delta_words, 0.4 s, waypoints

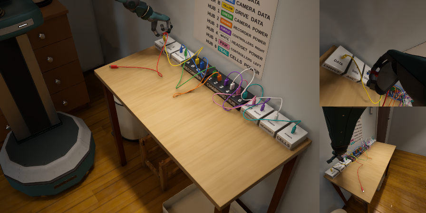R -16 776 1321, 17 98 -13, 93 -11 34, 1, tips 16 35 107, 18 56 109, 6 45 63. Base. Camera 897, -3 68 73, 100 5 0

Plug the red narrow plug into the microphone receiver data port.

R left 34 down 4 near 20 tipaway 11 cw 13 tipleft 1 close 1t503511495i502489494m500500500 B500500500
